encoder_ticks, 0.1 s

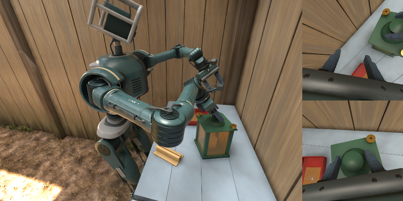R joints 84 28 -88 112 -132 74 70, 511 -18 219, 60 22 -77, 32 -95 -1, 61. L joints 99 45 -89 117 -113 76 13, 513 130 304, 59 -12 -80, -73 -50 -47, 60. Torso joints 431. Base. Camera 385 -665 614, -27 85 -45, 96 27 -6
3003,2371,1042,3320,546,2890,2841,61,3179,2559,1040,3376,761,2916,2194,60,431,0,0,2048

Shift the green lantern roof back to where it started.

3003,2369,1042,3320,545,2893,2846,24,3179,2560,1040,3376,761,2916,2194,60,431,0,0,2048
